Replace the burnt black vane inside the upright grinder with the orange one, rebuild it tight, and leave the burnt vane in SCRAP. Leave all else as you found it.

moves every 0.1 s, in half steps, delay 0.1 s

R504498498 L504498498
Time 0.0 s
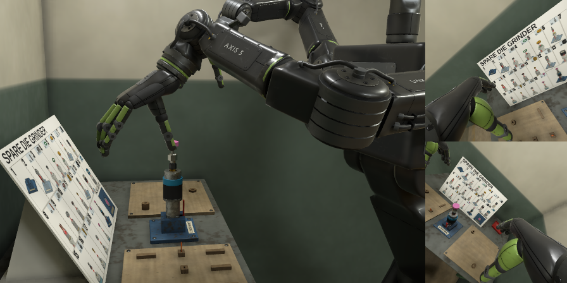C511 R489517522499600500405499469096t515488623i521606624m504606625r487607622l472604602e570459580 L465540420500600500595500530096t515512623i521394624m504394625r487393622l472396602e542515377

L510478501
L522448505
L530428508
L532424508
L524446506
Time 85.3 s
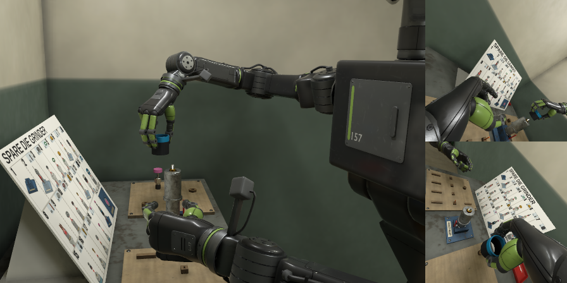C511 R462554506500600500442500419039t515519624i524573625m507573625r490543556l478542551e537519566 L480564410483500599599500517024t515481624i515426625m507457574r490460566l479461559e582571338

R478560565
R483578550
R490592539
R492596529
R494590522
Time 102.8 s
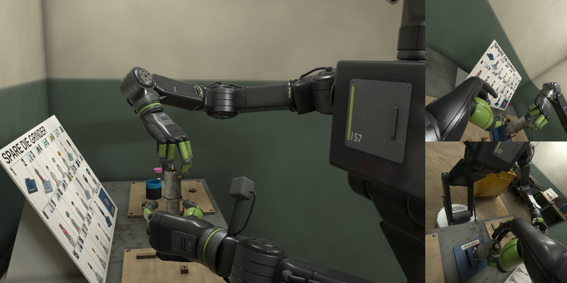C511 R475564472500600500576500435041t516518624i524574625m506575625r490542556l478541551e505531535 L480564410483500599599500517024t515481624i515426625m507457574r490460566l479461559e582571337

Rt500499500r500499504l501499506
R502496499501518502500r500500503l501499504
R502498499501560502500r500500502l501499504
R503498501501596502500r500500502
R503498503501608502500r500500502e562482579
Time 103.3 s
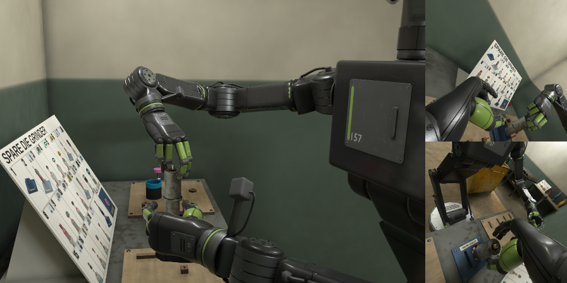C511 R475564472500600501561501421050t515514624i524579625m506580625r490540563l479539558e508531540 L480564410483500599599500517024t515481624i515426625m507457574r490460566l479461559e582571337

R504496500499608503500r500500502
R504496499499602503500r500500502
R503498497500596500500
R501498497500592500500
R502498499499590503500
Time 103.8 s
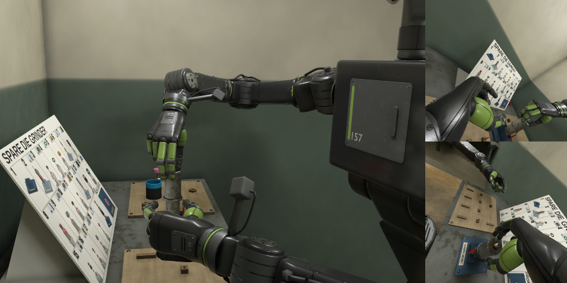C511 R475564472500600501468501405050t515514624i524579625m506580625r490540566l479539559e523527556 L480564410483500599599500517024t515481624i515426625m507457574r490460566l479461559e582571338

R504498499499590503500
R504498499500590500500
R501496497500592500500
R501498497503600501500
R501498497503598501500
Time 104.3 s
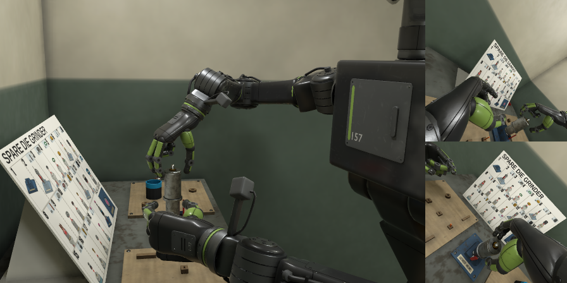C511 R475564472500600500407500463050t515514624i524579625m506580625r490540566l479539559e521527554 L480564410483500599599500517024t515481624i515426625m507457574r490460566l479461559e582571338

R501496497501560502500
hold
hold
R505498502502500499500
hold
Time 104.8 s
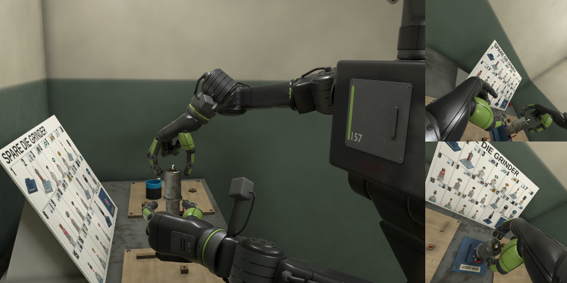C511 R475564472499600499400499508050t515514624i524579625m506580625r490540566l479539559e512531545 L480564410483500599599500517024t515481624i515426625m507457574r490460566l479461559e582571338

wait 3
R502498499
hold
hold
Rt500501500i500499500m500499500
Rt500505500i500495500m500495500
hold
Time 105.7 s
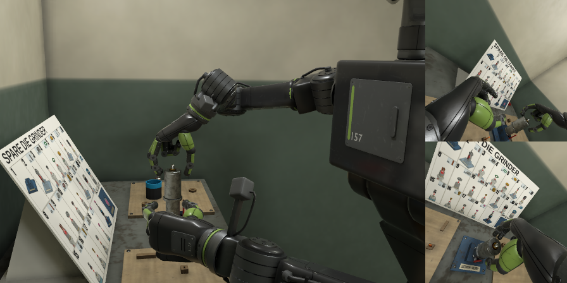C511 R475564472500600500400500508050t515514624i524579625m506579625r490540566l479539559e512531545 L480564410483500599599500517024t515481624i515426625m507457574r490460566l479461559e582571338

Rt500505500i500495500m500495500
Rt500504500i500496500m501495500
Rt500504500i500496500m501495500
Rt500504500i500496500m500495500
Rt500499500i499500500m500499500
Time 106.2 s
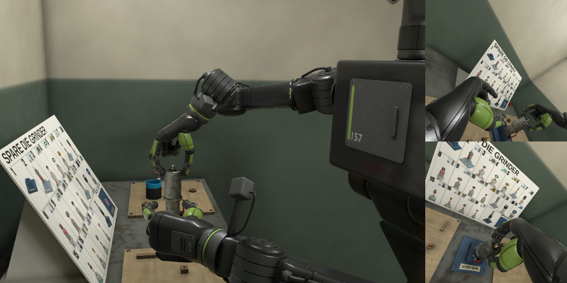C511 R475564472500600500400500508036t515521624i524572625m507571626r490540566l479539559e512531545 L480564410483500599599500517024t515481624i515426625m507457574r490460566l479461559e582571338

Rt500508498i499497499m500496498r500501499l500500499
Rt501517496i499493498m500493497r500500497l500500497
Rt502522495i499490498m499490497
R503498501t502520495m499490497r500500497l501501497
Rt502520495i499489498m500489497r500500497l501501498
R502498499500472500500r500500497l501501498
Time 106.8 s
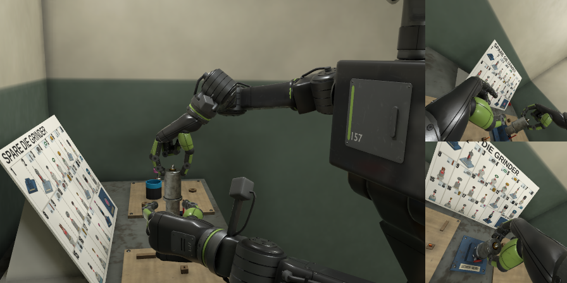C511 R475564472500600500400500508032t515523624i523571625m506570625r490540562l479540556e512531545 L480564410483500599599500517024t515481624i515426625m507457574r490460566l479461559e582571338

R502498499499426498500r500500497l500500498
R504498500499402498500l500500498
R504500500498404501500r500501497l500500498
R502498499497408499500
R502498499497410499500
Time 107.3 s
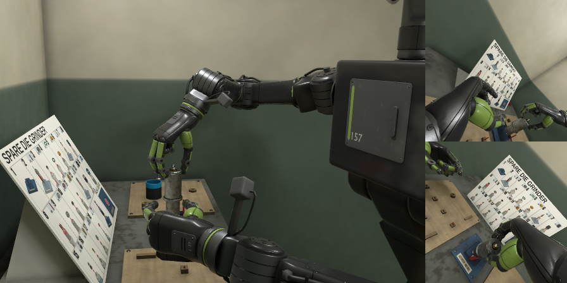C511 R475564472500600501420500440032t516523624i524570625m507570625r490540558l479540553e522527556 L480564410483500599599500517024t515481624i515426625m507457574r490460566l479461559e582571338

R502500499497410499500t500520495r499501499l500501499
R502500499499410498500e485504489
R502500499500406500500
R504500499500402500500r500502499l500501499
R504500499499396498500
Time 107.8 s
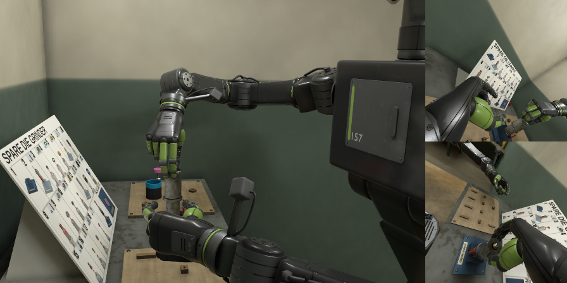C511 R475564472500600501494501400032t516523624i524570625m507570625r490542557l478541552e521528555 L480564410483500599599500517024t515481624i515426625m507457574r490460566l479461559e582571338

R502498499499390498500
R502500499500388500500
R504498499500410500500t500511498i499494499m500494499e450502429
R504498500502454499500t500501500i500499500m500499500
Rt500498500i500502500m500502500
